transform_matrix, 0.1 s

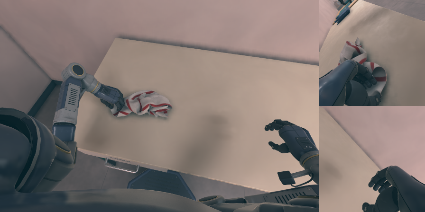R 346 -343 936, 38 0 -93, 90 25 37, 37, tips 15 21 124, 21 73 125, 4 72 125, -12 73 122, -27 76 110. L 399 303 815, 0 0 -100, -4 100 0, 23, tips 14 -25 125, 21 -63 125, 4 -63 125, -13 -61 122, -28 -64 109. Base. Head 12 60. Camera 96 14 1450, 49 10 -87, 21 -98 0
right matrix: -0.230 0.897 0.378 0.346 0.969 0.248 -0.001 -0.343 -0.095 0.366 -0.926 0.936; gripper: 0.037; thumb: 0.015 0.021 0.124; index: 0.021 0.073 0.125; middle: 0.004 0.072 0.125; ring: -0.012 0.073 0.122; little: -0.027 0.076 0.110
left matrix: -0.999 -0.035 0.004 0.399 -0.035 0.999 -0.004 0.303 -0.004 -0.004 -1.000 0.815; gripper: 0.023; thumb: 0.014 -0.025 0.125; index: 0.021 -0.063 0.125; middle: 0.004 -0.063 0.125; ring: -0.013 -0.061 0.122; little: -0.028 -0.064 0.109
base: 0.000 0.000 0.000
head: 0.211 1.048

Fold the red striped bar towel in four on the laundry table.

right matrix: -0.230 0.897 0.378 0.347 0.969 0.248 0.000 -0.343 -0.094 0.366 -0.926 0.936; middle: 0.004 0.073 0.125
left matrix: -0.999 -0.034 0.001 0.399 -0.034 0.999 -0.013 0.302 -0.001 -0.013 -1.000 0.811; gripper: 0.012; thumb: 0.015 -0.032 0.124; index: 0.021 -0.058 0.125; middle: 0.004 -0.059 0.125; ring: -0.013 -0.055 0.122; little: -0.028 -0.059 0.109
head: 0.210 1.046
